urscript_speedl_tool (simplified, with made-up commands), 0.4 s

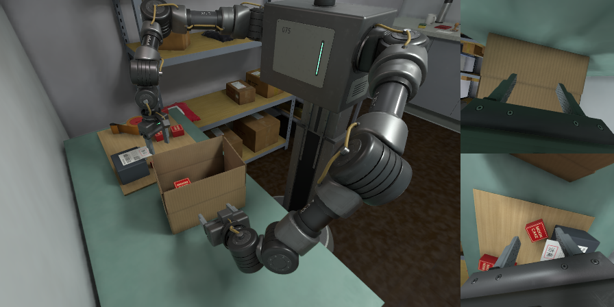R -284 563 768, 0 100 0, -51 0 -86, 71. L -54 597 468, -40 41 82, -90 -1 -44, 80. Base. Camera 695, -1 62 78, 100 2 0

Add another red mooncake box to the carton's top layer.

right: speedl(in_tool([-0.038, -0.015, 0.038, 0.00, 0.01, -0.24]), a=5)
right: rq_move(90)
left: speedl(in_tool([0.000, 0.000, 0.000, 0.00, 0.00, 0.00]), a=5)
left: rq_move(69)
set_base([0.000, 0.000, 0.000])
